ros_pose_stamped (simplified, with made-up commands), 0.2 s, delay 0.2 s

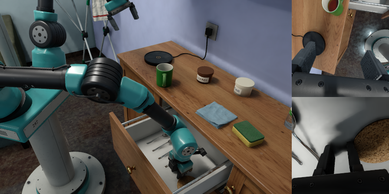R 741 -90 13, -4 3 -100, 71 -70 -5, 28. L 412 250 515, 43 -1 -90, -64 -70 -30, 94. Camera 767 -673 831, -22 77 -60, 96 27 0
right_pose: {position: {x: 0.7414, y: -0.0899, z: 0.0132}, orientation: {x: -0.921, y: -0.388, z: 0.010, w: 0.022}}
right_gripper: {position: 0.0280}
left_pose: {position: {x: 0.4121, y: 0.2501, z: 0.5146}, orientation: {x: -0.900, y: 0.375, z: -0.207, w: 0.083}}
left_gripper: {position: 0.0940}

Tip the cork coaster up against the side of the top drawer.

right_pose: {position: {x: 0.7423, y: -0.0913, z: 0.0131}, orientation: {x: -0.921, y: -0.388, z: 0.009, w: 0.019}}
right_gripper: {position: 0.0282}
